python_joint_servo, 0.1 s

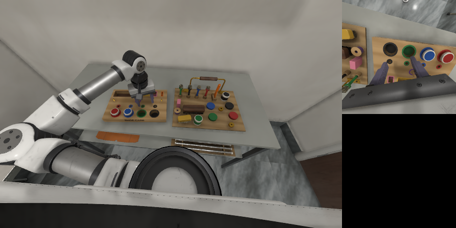R joints -84 94 82 122 83 95 118, 616 164 137, 0 1 -100, -40 91 1, 61. Torso joints 578. Base. Head 4 56. Camera 241 5 597, 56 4 -83, 7 -100 0
arm.servo_j([-1.470, 1.633, 1.432, 2.121, 1.455, 1.660, 2.066])
arm.gripper.move(0.061)
torso.move(0.578)
base.move(0.000, 0.000, 0.000)
head.move(0.068, 0.977)

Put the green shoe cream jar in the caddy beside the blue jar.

arm.servo_j([-1.360, 1.635, 1.438, 2.177, 1.439, 1.646, 1.830])
